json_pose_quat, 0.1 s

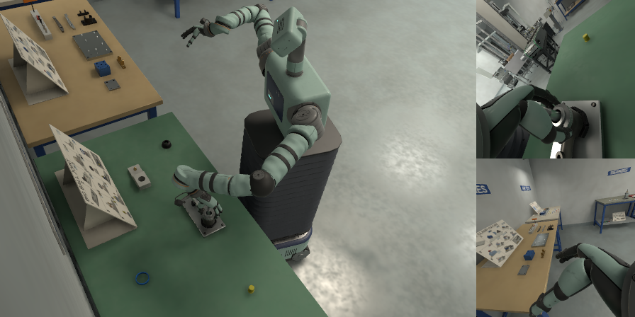R 358 -459 1148, 78 9 -62, 1 -99 -13, 81, tips 13 -10 103, 18 89 104, 3 90 105. L 449 318 888, -1 0 -100, 88 -48 0, 41, tips 13 -12 104, 20 -66 105, 5 -66 105. Base. Camera 717 1206 2235, -25 -62 -74, -95 30 8
{"right": {"position": [0.358, -0.459, 1.148], "rotation": [0.059, -0.899, 0.022, -0.433], "gripper": 0.081, "thumb": [0.013, -0.010, 0.103], "index": [0.018, 0.089, 0.104], "middle": [0.003, 0.090, 0.105]}, "left": {"position": [0.449, 0.318, 0.888], "rotation": [0.001, -0.861, -0.509, 0.003], "gripper": 0.041, "thumb": [0.013, -0.012, 0.104], "index": [0.020, -0.066, 0.105], "middle": [0.005, -0.066, 0.105]}, "base": [0.000, 0.000, 0.000]}

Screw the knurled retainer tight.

{"left": {"rotation": [0.002, -0.811, -0.585, -0.001], "gripper": 0.028, "thumb": [0.013, -0.011, 0.104], "index": [0.020, -0.067, 0.105], "middle": [0.005, -0.067, 0.105]}}
